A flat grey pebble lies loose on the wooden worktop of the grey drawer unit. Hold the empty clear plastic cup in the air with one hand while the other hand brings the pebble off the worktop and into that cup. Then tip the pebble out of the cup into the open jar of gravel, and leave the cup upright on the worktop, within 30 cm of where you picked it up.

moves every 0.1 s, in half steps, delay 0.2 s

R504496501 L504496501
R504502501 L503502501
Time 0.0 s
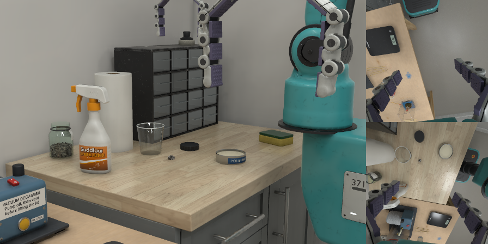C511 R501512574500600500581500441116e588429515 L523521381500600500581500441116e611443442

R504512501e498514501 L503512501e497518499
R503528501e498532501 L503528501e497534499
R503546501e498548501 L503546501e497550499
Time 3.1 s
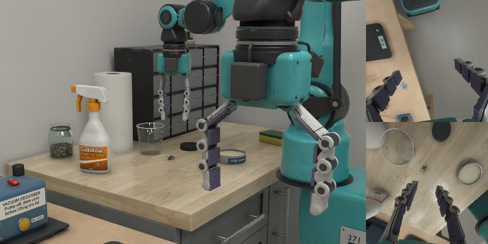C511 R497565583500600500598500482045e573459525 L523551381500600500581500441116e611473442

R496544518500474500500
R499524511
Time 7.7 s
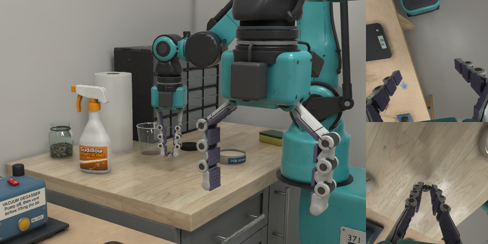C511 R495582555500600501597500475019e570459525 L523551381500600500581500441116e611473441

R504504361496548501500
R503508370496546501500
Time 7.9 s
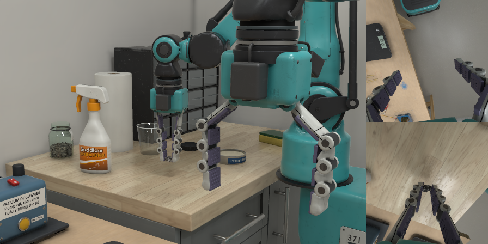C511 R495582543500600502592500461019e573459523 L523551381500600500581500441116e611473442

R504510380498542501500
R504514393498536501500
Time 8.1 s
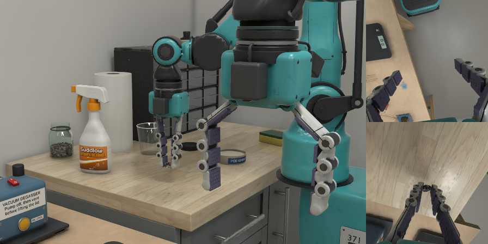C511 R495583532500600501586500449019e575459522 L523551381500600500581500441116e611473442

R503520408498530501500
R503528434496522501500
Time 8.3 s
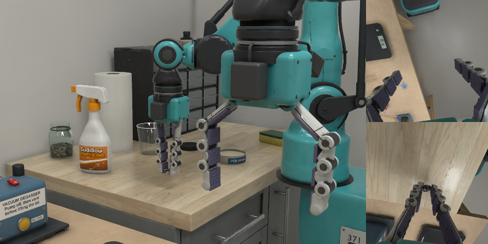C511 R495584522500600501580501440019e575459521 L523551381500600500581500441116e611473442

R502536457496514501500
R503536478498508501500
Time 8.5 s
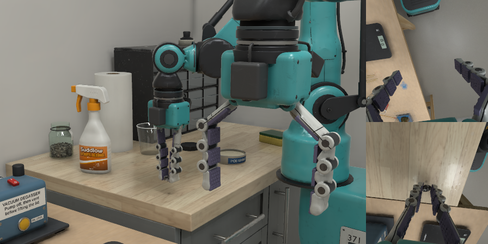C511 R495586515500600501574501433019e574459521 L523551381500600500581500441116e611473442

R501530489
R501518496
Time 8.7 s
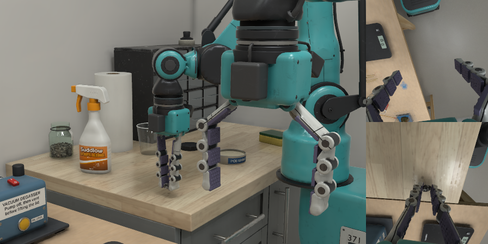C511 R495589512500600500572500430019e570459520 L523551381500600500581500441116e611473442

hold
hold
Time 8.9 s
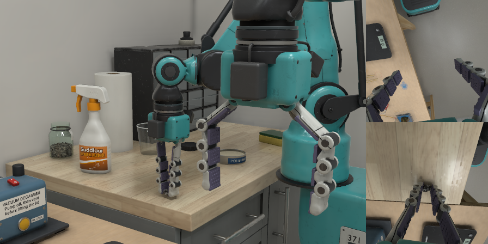C511 R495592511500600500571500430019e566459520 L523551381500600500581500441116e611473442

hold
hold
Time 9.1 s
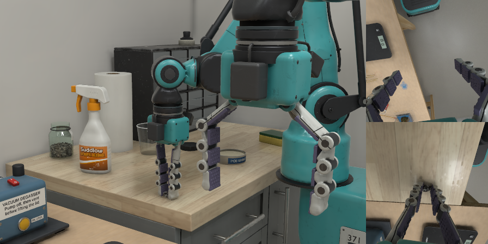C511 R495592511500600500571500430019e565460520 L523551381500600500581500441116e611473442

R503496501500500500540 L503498501500500500460
R503496501500500500540 L503498501500500500460
R504496501500500500540 L503498501500500500460
R504496501500500500540 L504496501500500500460
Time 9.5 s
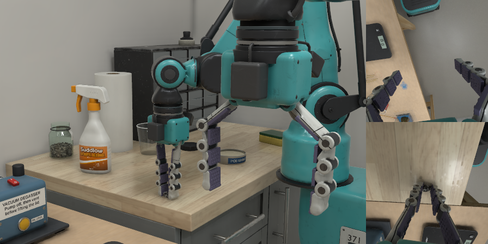C511 R495592511500600500571500430019e565460520 L523551381500600500581500441116e611473442

R504498501500500500540 L504496501500500500460
R502498499500500500540 L504496501500500500469
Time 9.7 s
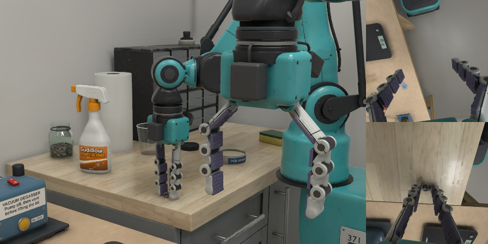C511 R495592511500600500571500430034e565460520 L523551381500600500581500441098e611473442

R502498499500500500540
R502496499498500501540
